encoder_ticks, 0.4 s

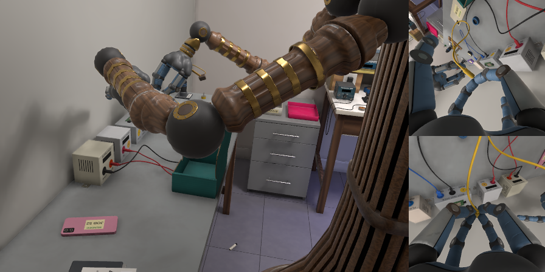R joints 72 39 -74 116 52 -84 -14, 701 -288 1023, 47 34 -81, 62 52 58, 9, tips 0 -13 178, 15 1 179, 1 16 178, -14 -2 178. L joints 34 60 -81 89 96 -60 -49, 711 -94 1055, -3 -78 -62, 2 62 -78, 0, tips 0 6 162, 116 0 177, -1 -9 163, -116 0 177. Torso joints 440. Base. Camera 334 1026 1465, 12 -90 -42, -99 -16 5
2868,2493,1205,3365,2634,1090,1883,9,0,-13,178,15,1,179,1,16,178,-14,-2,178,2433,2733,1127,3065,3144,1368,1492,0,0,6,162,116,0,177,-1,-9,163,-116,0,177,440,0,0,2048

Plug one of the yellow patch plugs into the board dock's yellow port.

2880,2419,1176,3239,2623,1232,1762,0,0,6,166,-13,-2,161,0,-14,158,14,1,159,2372,2673,1148,2932,3175,1405,1361,0,0,-5,152,117,0,177,0,9,147,-116,0,177,440,0,0,2048
